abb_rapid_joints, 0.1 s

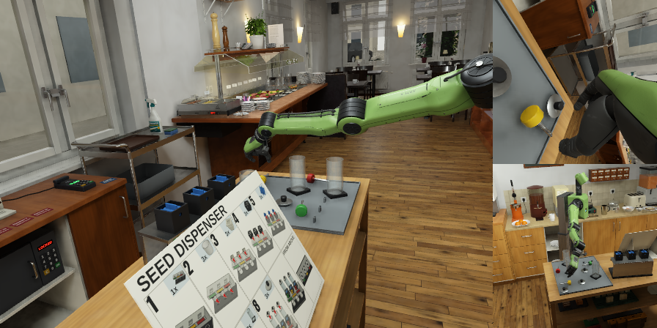R joints 44 61 25 -56 3, 328 -841 109, -53 -31 -79, 56 -83 -5, 34, tips 15 13 124, 15 80 126, 6 44 74, -10 40 66. Torso joints 744. Base. Camera 967 313 519, -42 -85 -30, -88 47 -8
MoveAbsJ [43.8,60.9,25.0,-56.4,2.6], vmax, fine, tool0;
g_MoveTo 33.6;
Set_thumb [15.0,13.2,124.4];
Set_index [15.0,80.2,125.5];
Set_middle [6.2,43.5,74.0];
Set_ring [-9.8,40.2,66.0];
Set_torso [743.7];
Set_base [0.0,0.0,0.0];

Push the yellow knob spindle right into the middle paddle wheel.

MoveAbsJ [42.5,59.1,20.6,-49.1,5.0], vmax, fine, tool0;
g_MoveTo 33.9;
Set_thumb [15.0,12.9,124.4];
Set_index [15.0,80.4,125.6];
Set_middle [6.3,43.5,74.1];
Set_ring [-9.8,40.8,65.5];
